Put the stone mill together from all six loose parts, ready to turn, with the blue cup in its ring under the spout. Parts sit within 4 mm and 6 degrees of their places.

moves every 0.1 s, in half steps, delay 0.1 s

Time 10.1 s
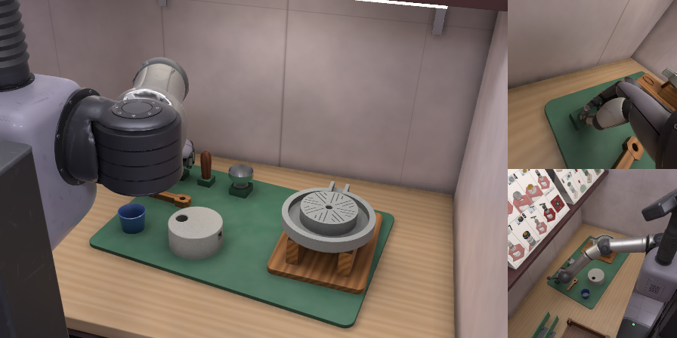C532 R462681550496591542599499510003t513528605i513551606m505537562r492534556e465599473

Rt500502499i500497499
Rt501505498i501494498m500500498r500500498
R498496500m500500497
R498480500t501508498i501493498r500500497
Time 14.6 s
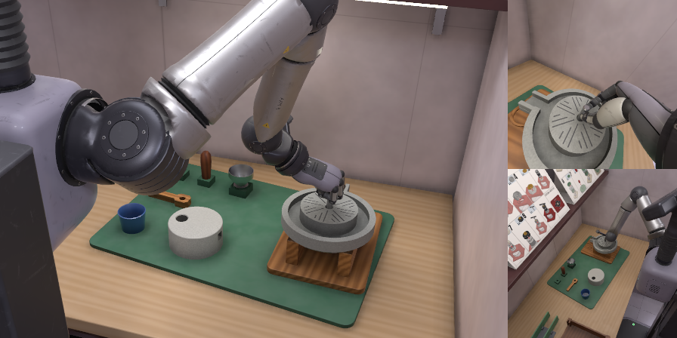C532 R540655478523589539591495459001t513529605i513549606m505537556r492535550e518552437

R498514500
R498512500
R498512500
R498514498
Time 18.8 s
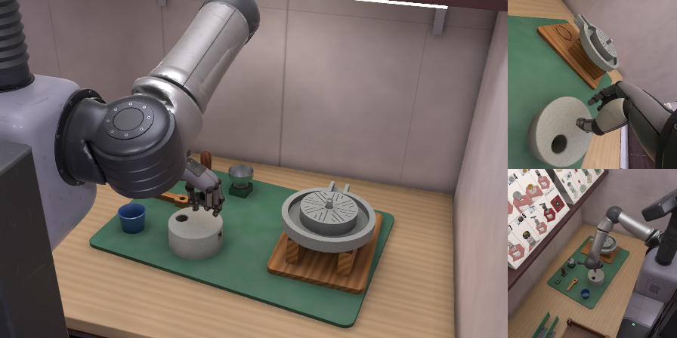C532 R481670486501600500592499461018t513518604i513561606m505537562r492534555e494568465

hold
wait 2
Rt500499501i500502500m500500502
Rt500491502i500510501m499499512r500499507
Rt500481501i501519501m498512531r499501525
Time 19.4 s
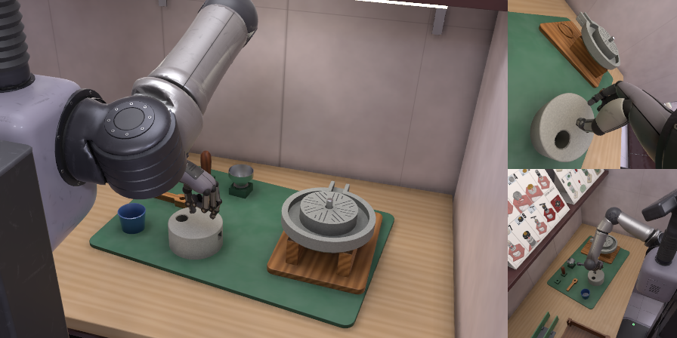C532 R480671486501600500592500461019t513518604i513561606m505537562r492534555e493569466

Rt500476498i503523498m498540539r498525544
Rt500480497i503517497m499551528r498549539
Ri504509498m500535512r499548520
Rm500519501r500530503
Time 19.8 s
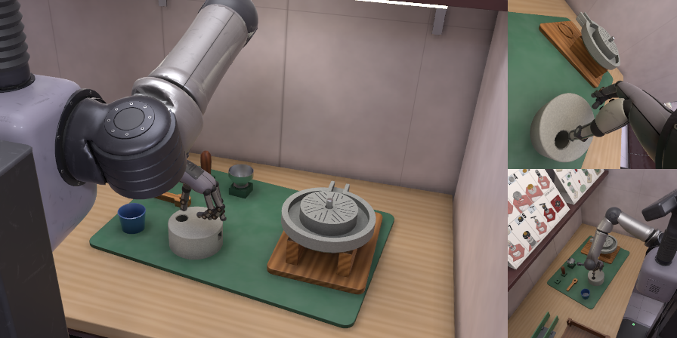C532 R480671486501600500592500461070t513494604i515583606m503570604r490555600e493569466

Rm500508500r500515498
Rm500505499r500509499
hold
hold
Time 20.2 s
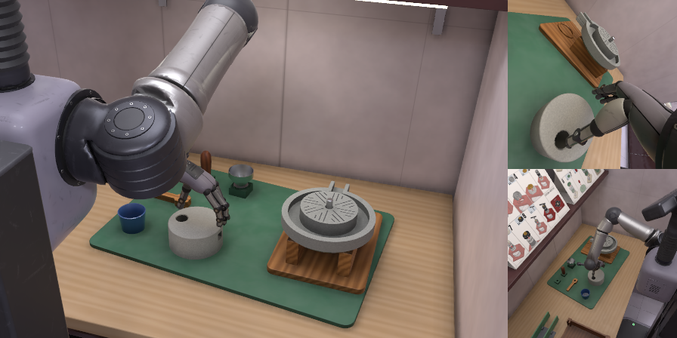C532 R480671486501600500592500461081t513489603i518589604m503589606r490588602e493569466

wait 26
R500514500
R500530500
R500542500
R500544500500500502500
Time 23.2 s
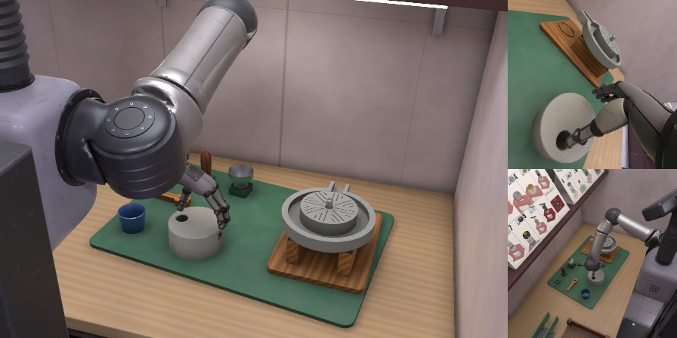C532 R480673486501600500592500461081t513489603i518589604m503590605r490590602e493571467

R500540498
R500534498
R498522498
hold
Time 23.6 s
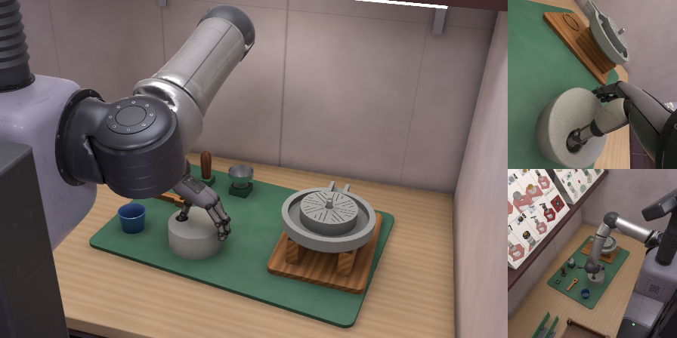C532 R480680486500600500592500461081t513489603i518589604m503590605r490590602e492576468

hold
hold
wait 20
Rt500511501i500491501m500493500r500493500
Rt500516501i500485501m500487500r500488500
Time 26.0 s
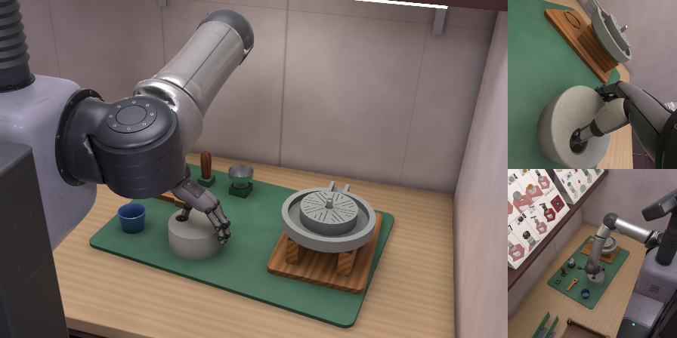C532 R480682486500600500592500461081t513489603i518589604m503590605r490590602e491577469

Rt500515500i500487500m500487500r500489500
Rt500498500i500503500m500488500r500489500
Rt500514501i499493501m500498500r500496500
Rt501532498i499481501m500493500
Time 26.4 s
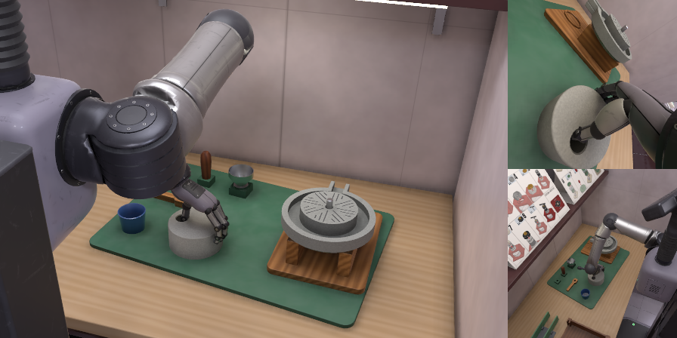C532 R480682486500600500592500461070t513498604i518581605m503580605r490578602e491577469

Rt503549491i499474499m500489499r500496500
Rm500488499r500495500
R500492500i500474498m500486499r500494500
R500472500
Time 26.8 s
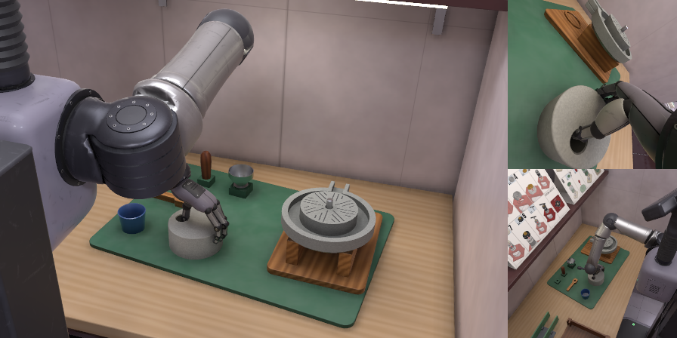C532 R480682486499600500592501461067t513500604i517579605m504580605r489577602e491577469

R500444500
R500406500500500498500
R509376497500498498500
R533370493500496500500
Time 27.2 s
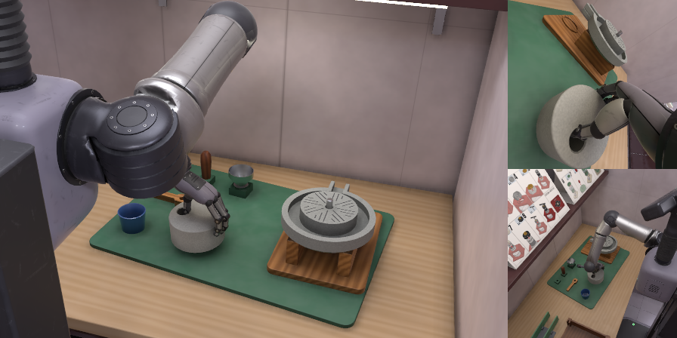C532 R481675486500600500592500461066t514500605i516578605m504579605r489577602e493572467

R564382490500496500500
R593406486500496500500
R614428485500496500500
R622446484t500546490i501475499r501494500
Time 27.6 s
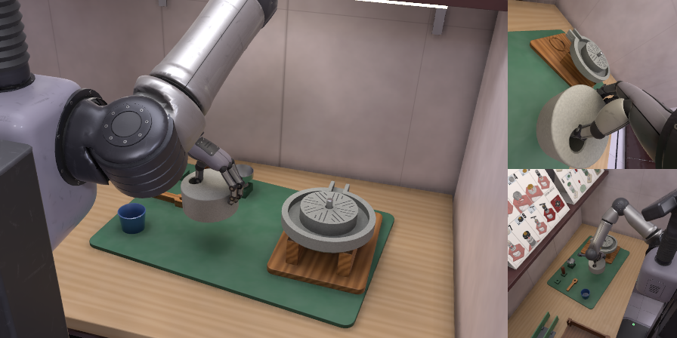C532 R490657485500600500593499463066t514500605i516578605m504579605r489577602e501558457

R626456485500496500500
R628460483
R628462483502496500500
R628462483502496500500
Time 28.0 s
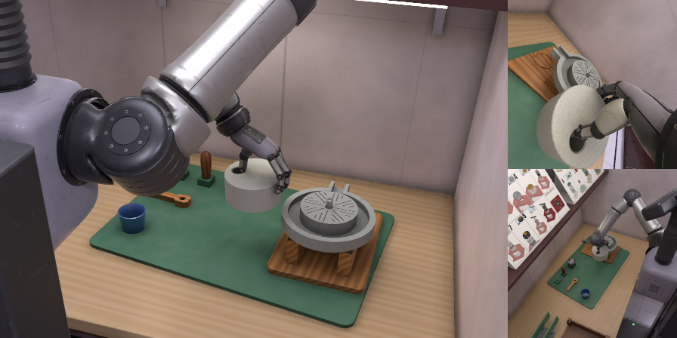C532 R511650482500600499594500465066t513501605i516578605m505580605r490577602e513553444

R628462483
R626460485500496500500
R612468485
R583484488
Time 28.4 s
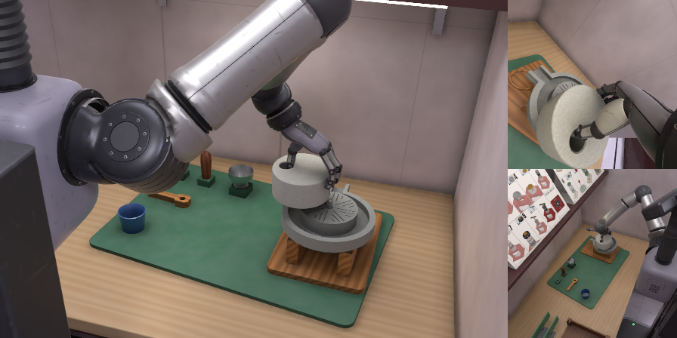C532 R531645480500600500594500466066t513501605i517578605m505580605r490577602e522552431

R552498492
R523500497
R506496499t500545490i502475499m498486499
hold
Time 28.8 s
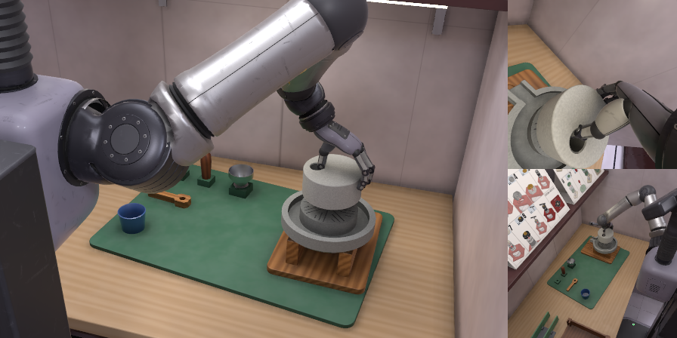C532 R545645478500600499595500467066t513501605i516578605m505580605r490577602e525554426

hold
hold
hold
R494490499
R492490499
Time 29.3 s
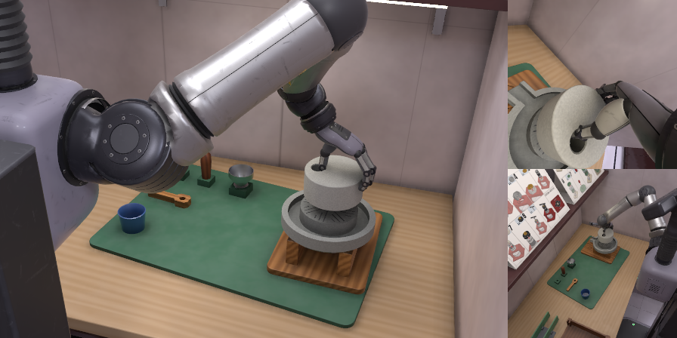C532 R546645478500600499595500467066t513500604i518578605m504580605r490577602e525554426

hold
hold
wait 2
R494492497499500504500
R494498497497498508500
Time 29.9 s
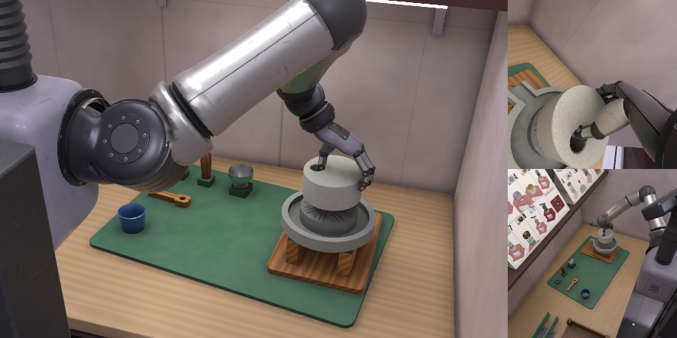C532 R545645478500600499595500467066t513500604i518578605m504580605r490577602e525554427

R494502497495498507500
R496504497
R496504497
R494504499
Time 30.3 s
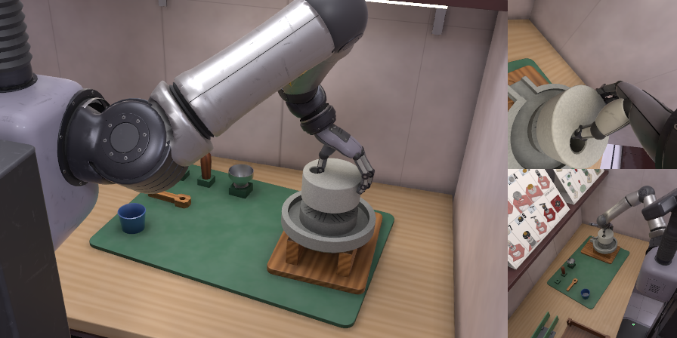C532 R545647478497600497595502468066t513500604i518578605m504580605r490577602e525555427

R494504497
R496504499
R496504499
R496504499
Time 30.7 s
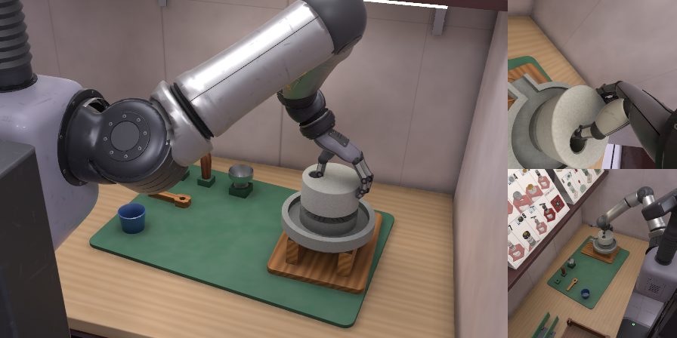C532 R545649478497600497595502468066t513500604i518578605m504580605r490577602e525556428

R496504497
R496504497
R496504497m497485498
R496502497
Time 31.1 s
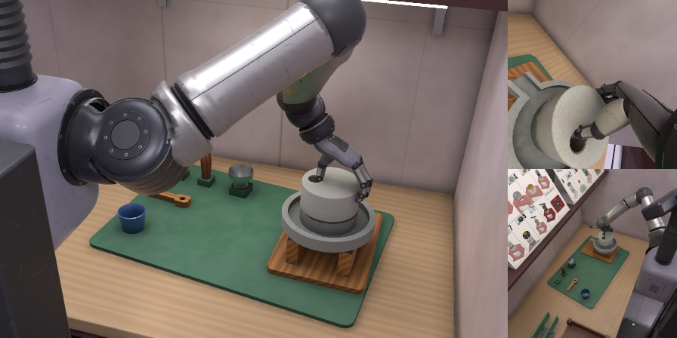C532 R545652478497600497595502468066t513500604i518578605m504580605r490577602e525557430

Rt500545490m500486499
hold
hold
R498490500
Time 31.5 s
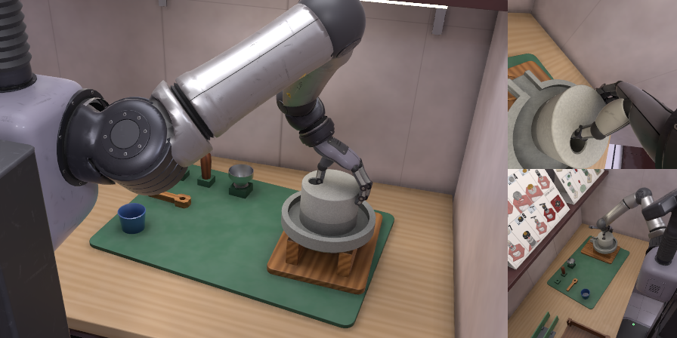C532 R545653478497600497595502468066t513501604i518578605m503579605r490577602e525558430

hold
hold
hold
R496490497
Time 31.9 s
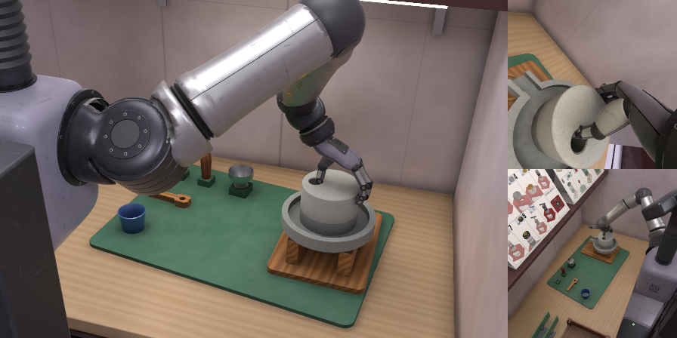C532 R545653478497600496595502468066t512501604i519578605m503580605r490577602e525558430

R496498497t500533496i500483500m500490499r500495500
Rt500510500i500495500m500497500r500499500
R496498497500500500500t500499500i500501500m500501500r500501500
Rt500498500i500501500m500502500r500502500
Rt500497500i500502501m500503501r500503500
Rt500496500i500503501m500504501r500505500
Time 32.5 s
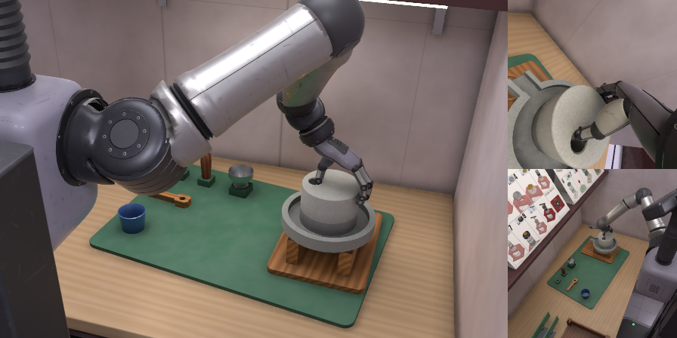C532 R545653478497600497595502468070t512498604i519581605m503582605r490579602e525558430

Rt500490498i499506500m500506500r500507500
Rt500492499i498506499r500507500
Rt501496499i498506497r500506500
Ri498503498
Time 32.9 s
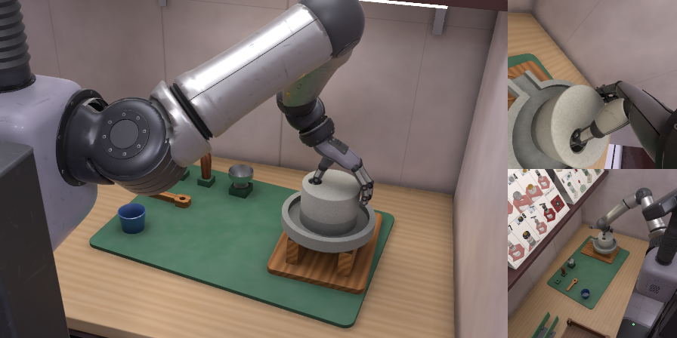C532 R545653478497600496595502468081t512488603i518590604m503589605r490588602e525558430

hold
Ri499501499
R496494499
R496478499t500501501
R496458499i500501500
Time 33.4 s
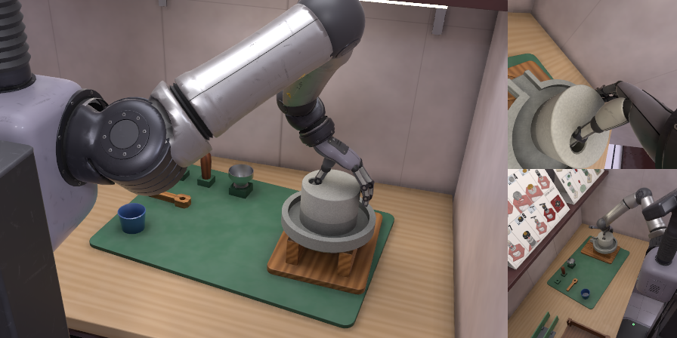C532 R545652478497600496595502468081t513489603i517590604m503589605r490590602e525558430

R496432499
R492416501500496500500i501501500
R469414505498486502500i501499500
R442430511494478501500
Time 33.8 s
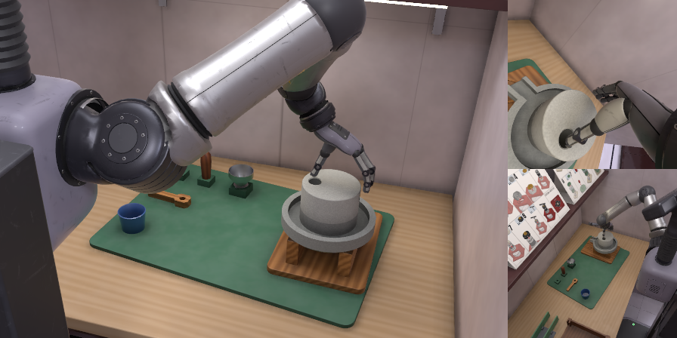C532 R544643478497600497595502469081t513490603i517591604m503589605r490590602e525554426

R410464519492474501500
R387500523492476499500
R375528525494476499500i500503499
R373540525494478501500
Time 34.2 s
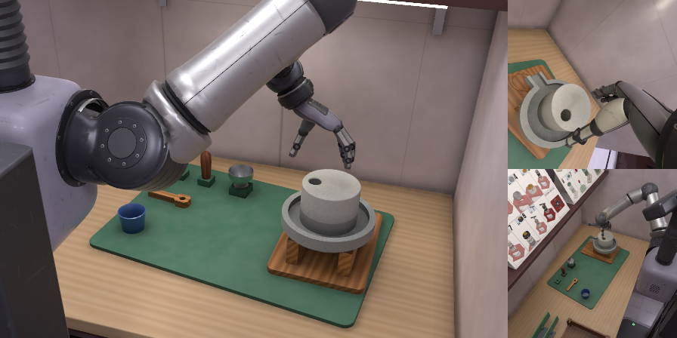C532 R532636481497600493598501481081t513490603i518586605m503589605r490590602e520548427

R373546525496478501500
R373546523496478501500
R373546523496478501500
R373546523494478501500
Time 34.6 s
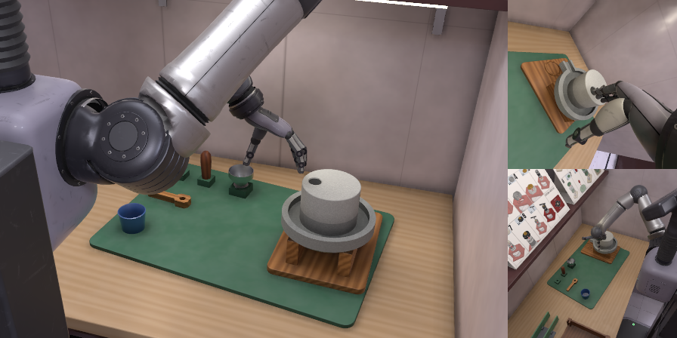C532 R511643485499599489600501494081t513490603i518588605m503589605r490590602e512549440

R373546525494480499500
R373546525496480499500
R371546525496478499500
R371546523496478501500
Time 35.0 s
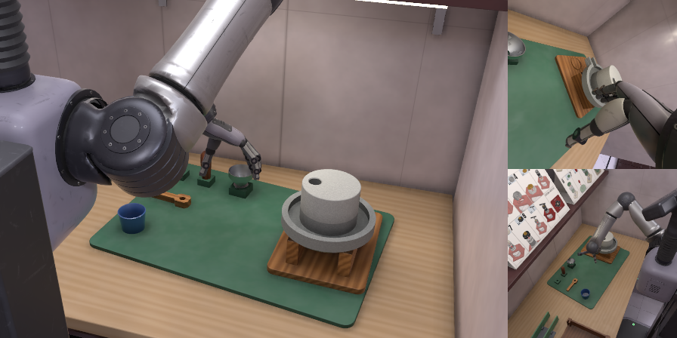C532 R493650489500599486600500505081t513490603i518588605m503589605r490590602e500553454

R371546523494478501500
R373548523496478499500
R373548523496478499500
R373546523496478499500
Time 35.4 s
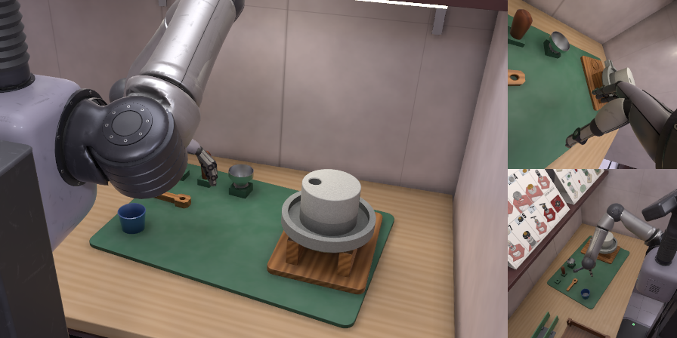C532 R469659494503598483598500519081t513490603i518588605m503589605r490590602e486561465

R375544523496480499500
R386544521496482499500e419570524
R415544515498486500500e447572518
R446540508498490500500e476566512
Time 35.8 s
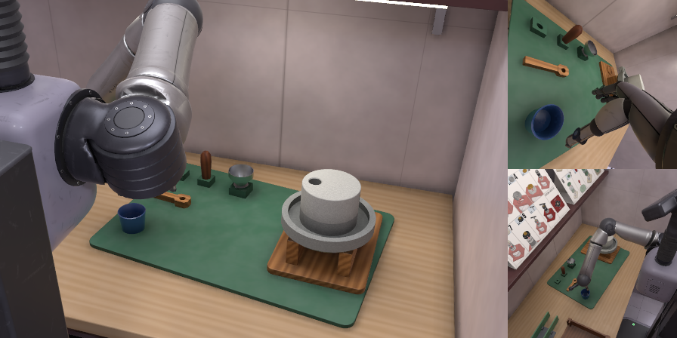C532 R448667498506598481595500531081t513490603i518588605m503589605r490590602e470572471

R475528504e493544507
hold
hold
hold
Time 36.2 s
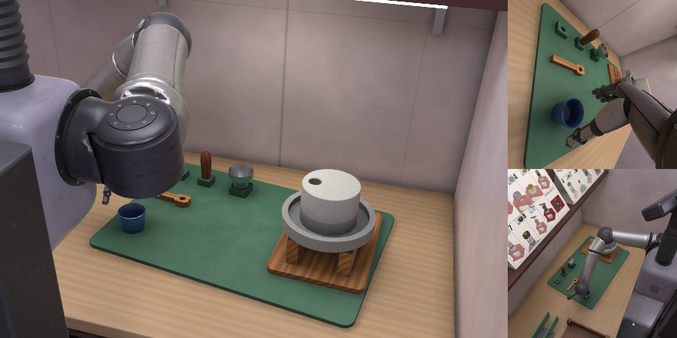C532 R442672500507598480594500535081t513490603i518588605m503589605r490590602e467581473

hold
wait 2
R502500498
R504500499
hold
